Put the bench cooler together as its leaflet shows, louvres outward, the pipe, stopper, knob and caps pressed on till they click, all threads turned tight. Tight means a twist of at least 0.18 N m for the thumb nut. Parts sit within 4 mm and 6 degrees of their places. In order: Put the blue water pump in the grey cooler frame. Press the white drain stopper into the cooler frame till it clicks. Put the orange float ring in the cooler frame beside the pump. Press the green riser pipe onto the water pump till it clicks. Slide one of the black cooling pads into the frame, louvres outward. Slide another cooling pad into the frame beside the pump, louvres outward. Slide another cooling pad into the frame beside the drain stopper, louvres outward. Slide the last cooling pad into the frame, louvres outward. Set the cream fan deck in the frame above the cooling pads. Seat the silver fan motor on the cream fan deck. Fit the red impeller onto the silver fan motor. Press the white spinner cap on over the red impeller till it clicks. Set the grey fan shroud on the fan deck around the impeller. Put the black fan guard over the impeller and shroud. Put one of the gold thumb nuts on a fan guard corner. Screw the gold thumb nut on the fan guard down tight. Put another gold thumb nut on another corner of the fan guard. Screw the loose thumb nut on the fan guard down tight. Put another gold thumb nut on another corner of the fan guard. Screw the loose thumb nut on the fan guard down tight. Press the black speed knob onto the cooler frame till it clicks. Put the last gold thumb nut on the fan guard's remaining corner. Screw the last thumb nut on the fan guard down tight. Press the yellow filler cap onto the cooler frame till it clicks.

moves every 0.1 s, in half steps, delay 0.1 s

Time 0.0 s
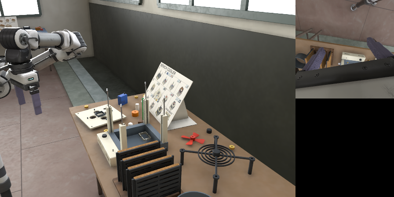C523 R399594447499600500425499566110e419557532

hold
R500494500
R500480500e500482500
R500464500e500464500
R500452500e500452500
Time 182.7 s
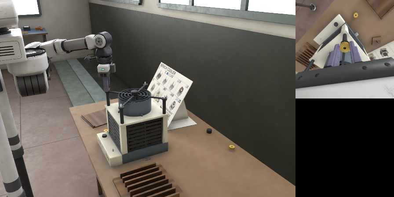C523 R450612534500600499505501600035e364571556

hold
hold
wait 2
R500500500500454500500
R500500500500408500500
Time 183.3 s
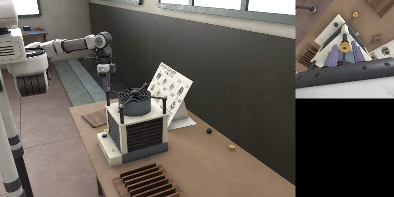C523 R450612534500600499504501600035e364570556

R500498500500384500500e492458493
R500498500500382500500
R500500500500380500500
R500500500500380500500
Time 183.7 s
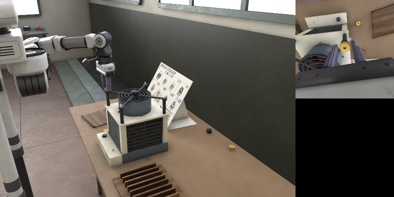C523 R450612534500600499430501572035e362562554

R500500500500382500500
R500500500500382500500
R500500500500382500500
R500500500500380500500
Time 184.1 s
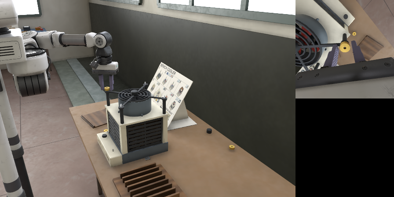C523 R450612534500600499400500496035e362554552

R500500500500380500500
R500500500500382500500
R500500500499382498500e495486494
R500498500502382499500e496490495
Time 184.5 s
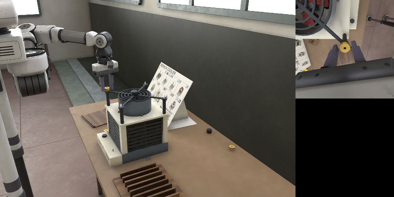C523 R450612534499600499437499422035e361547550

R500500500500382500500e500508503
R500500500500382500500
R500500500500382500500e498504501
R500500500500380500500e500500500
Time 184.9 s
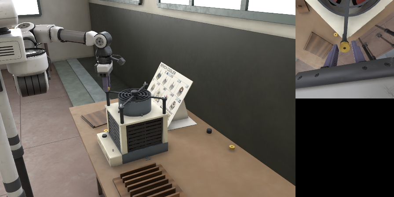C523 R450612534500600499516499401035e361547550

R500500500500380500500e501512504
R500500500500382500500e500500500
R500500500500382500500e500500500
R500500500500382500500e500498500
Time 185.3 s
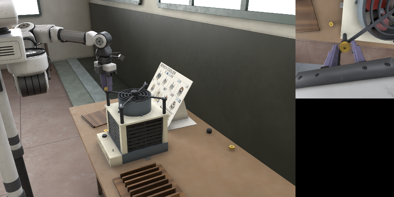C523 R450612534500600499584499446035e361547550

R500500500500382500500e500492497
R500500500500382500500e501502502
R500500500501380502500
R500500500500388500479e502490496
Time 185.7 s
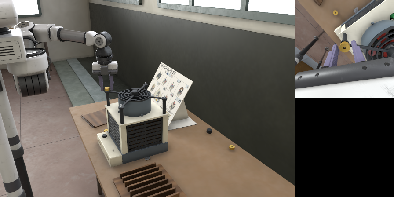C523 R450612534500600499596500526035e361546549

R500500500500424500500
R499502498500472500500
R500500500500538500500e502522509
R500500500500588500500
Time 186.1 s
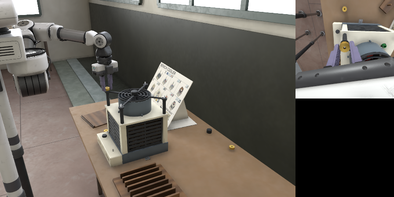C523 R450612534500600499578500563025e361547550

R500500500500614500500
R500500500500620500500
R500500500500620500500
R500500500500618500500e506548513
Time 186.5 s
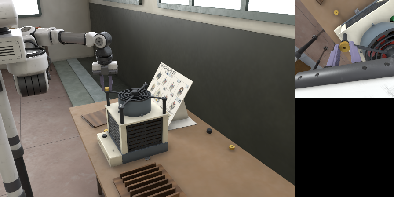C523 R450612534500600499599500489024e361555552

R500500500500618500500
R500500500500620500500
R500500500500620500500
R500500500500618500500
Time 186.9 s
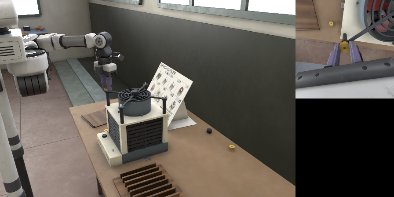C523 R450612534500600499558499418024e362564555

R500500500500618500500e502510503
R500500500500618500500e500500500
R500500500500618500500
R500500500500620500500e500496500
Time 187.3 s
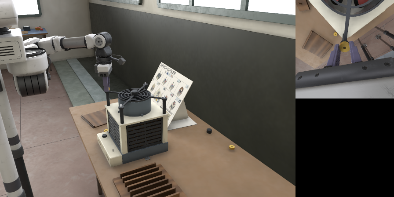C523 R450612534500600499478499402024e363567555

R500500500500620500500e499492498
R500500500500618500500
R500500500500618500500e501502502
R500500500500620500500e500494500
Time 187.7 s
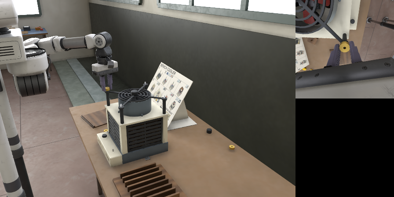C523 R450612534500600499413500451024e363567555

R500500500500620500500
R500500500500618500500e500496500
R500500500500618500500e499492498
R500500500500618500500
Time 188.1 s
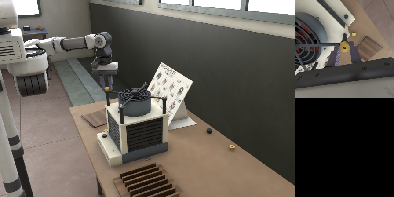C523 R450612534500600499405500533024e363566555

R500500500500620500500e501502502
R500500500500620500500e499492498
R500500500500618500500
R500500500500610500510
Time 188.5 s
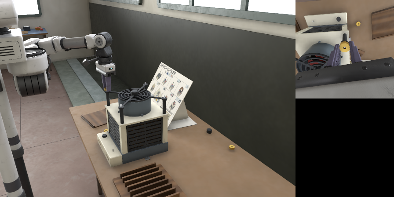C523 R450612534500600499462501592024e363567555

R500500500500576500500
R500500500500536500500
hold
hold
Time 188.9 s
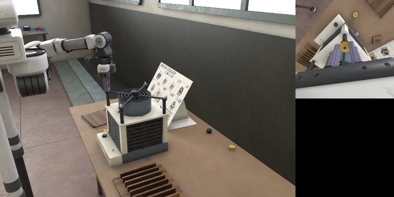C523 R450612534500600499506501600030e364570556

hold
hold
hold
R500500500500454500500
R500500500500408500500
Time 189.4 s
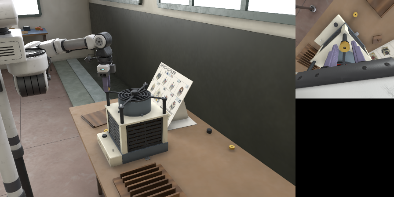C523 R450612534500600499495501600034e364569556

R500500500500384500500
R500500500500382500500
R498500501500380500500
R500500500500380500500
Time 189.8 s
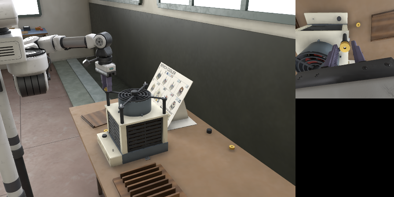C523 R450612534500600499423500564034e362562554

R500500500500382500500e494456489
R500500500500382500500
R500500500500382500500
R500500500499380498500
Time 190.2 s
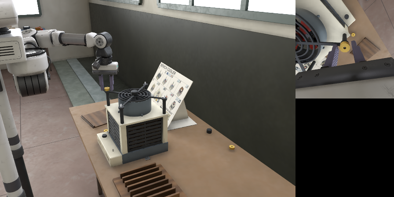C523 R450612534500600499401499485034e362553552

R500500500500380500500
R500500500500382500500e495474491
R499498498500382500500e499488496
R500500500500382500500e498494497
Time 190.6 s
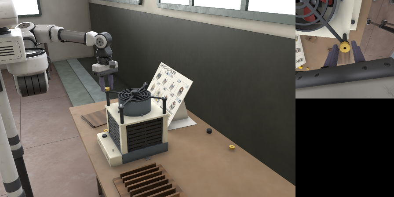C523 R450612534500600499445499416034e361548550

R500500500500382500500e500500500
R500500500500382500500e500502500
R500500500500382500500e500508503
R500500500500380500500e500494497
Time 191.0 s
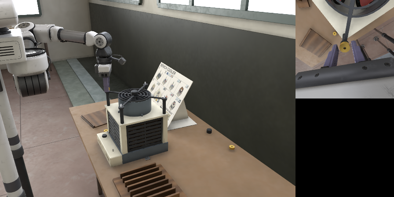C523 R450612534500600499526499403034e361548550

R502500499500380500500e501504502
R500500500501382502500e502494499
R500500500500382500500e501504502
R500500500500382500500e499496498
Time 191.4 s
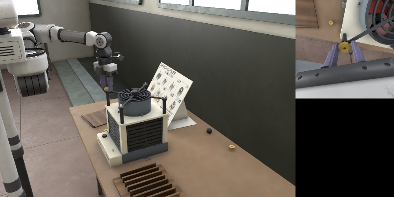C523 R450612534500600499589500455034e361547550

R499500498500382500500e500508503
R500500500501382502500e501500502
R500500500500380500500e501500502
R500500500500388500479e501502502
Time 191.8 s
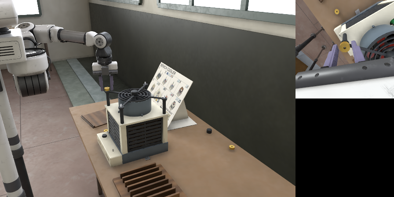C523 R450612534500600499593500537034e361547550

R500500500500424500500
R500500500500472500500
R500500500500538500500
R500500500500588500500
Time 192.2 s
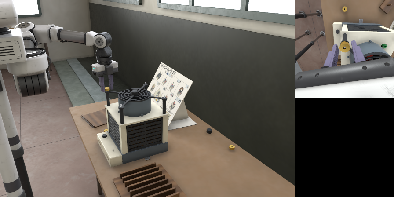C523 R450612534500600499582500557025e361548550

R500500500500614500500e504548518
R500500500500618500500
R500500500500618500500
R500500500500618500500
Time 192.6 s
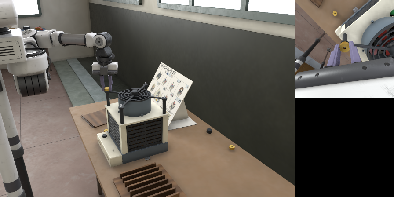C523 R450612534500600499598500479023e362558553

R500500500500620500500
R500500500500620500500
R500500500500618500500e507542509
R500500500500618500500e505530506
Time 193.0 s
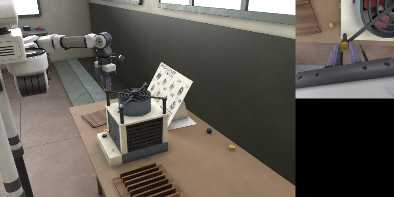C523 R450612534500600499549499413023e363565555

R500500500500618500500e501502502
R500500500500620500500
R500500500500620500500e501510502
R500500500500618500500e499494498
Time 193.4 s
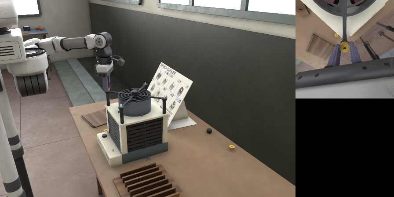C523 R450612534500600499468499405023e363567555

R500500500500618500500
R500500500500618500500e501502502
R500500500500620500500e499490498
R500500500500620500500
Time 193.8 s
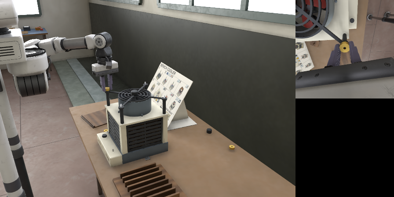C523 R450612534500600499408500461023e363566555

R500500500500618500500e501510502
R500500500500618500500e499494498
R500500500500618500500
R500500500500620500500e501504502
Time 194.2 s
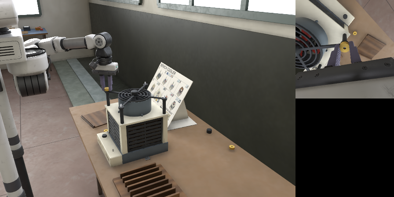C523 R450612534500600499409500542023e363566555

R500500500500620500500e499492498
R500500500500618500500
R500500500500618500500
R500500500500612500512
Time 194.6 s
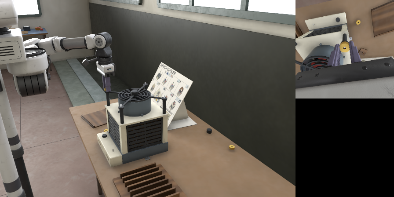C523 R450612534500600499471501596023e363568555

R500500500500576500500
R500500500500534500500
R500500500500510500500
hold
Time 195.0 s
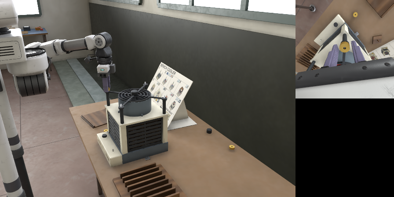C523 R450612534500600499506501600035e364571556

hold
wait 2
R500500500500452500500
R500500500500406500500
R500500500500382500500e492460493
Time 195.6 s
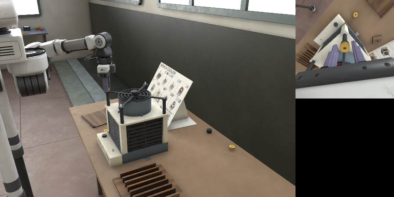C523 R450612534500600499485501599035e363569556

R500500500500380500500
R500500500500378500500
R500500500500380500500
R500500500500380500500
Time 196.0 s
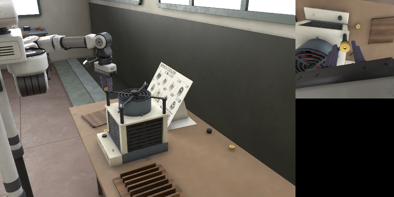C523 R450613534500600500416500554035e362561554

R500500500500380500500
R500500500499380498500e494456487
R500500500499380498500
R498498501500380500500
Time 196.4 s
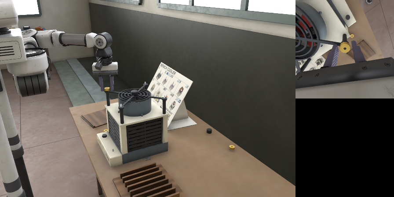C523 R450613534500600499404500472035e361552551

R500500500500380500500
R500500500500380500500e499486496
R499500498500380500500e499496498
R500500500500380500500e498510504
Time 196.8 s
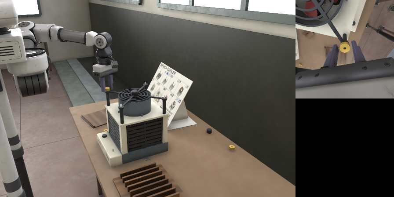C523 R450613534500600499457499409035e361547550

R500500500500380500500e499496498
R502500499500380500500e498504501
R500500500500380500500e499498498
R500500500500380500500e500510503
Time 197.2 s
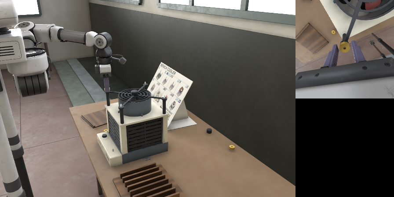C523 R450613534500600499540499408035e361547550

R500500500500380500500e500500500
R500500500500380500500e501498502
R500500500501388502479e501500502
R500500500500424500500
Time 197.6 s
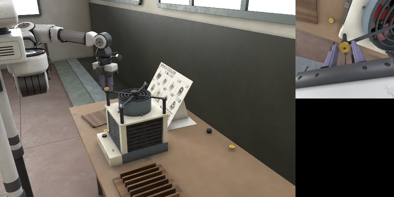C523 R450613534500600499595500469035e361548550

R500500500500472500500
R500500500500534500500
R500500500500584500500
R500500500500610500500
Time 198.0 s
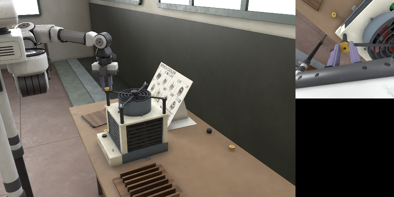C523 R450613534500600499597500475023e361550551

R500500500500614500500e504546515
R500500500500614500500
R500500500500614500500
R500500500500614500500
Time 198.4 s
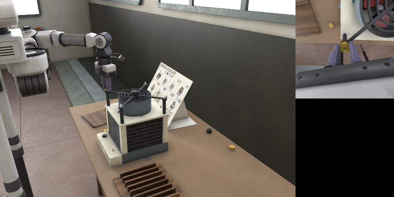C523 R450613534500600499549499413023e362559553

R500500500500614500500
R500500500500614500500
R500500500500614500500
R500500500500612500500e502516503
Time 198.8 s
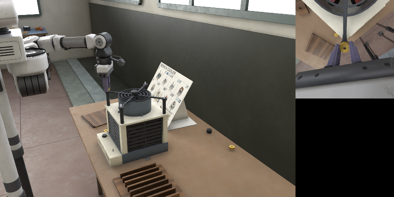C523 R450613534500600499470499404023e363566555

R500500500500612500500e500500500
R500500500500614500500
R500500500500614500500e504512502
R500500500500614500500e499494498
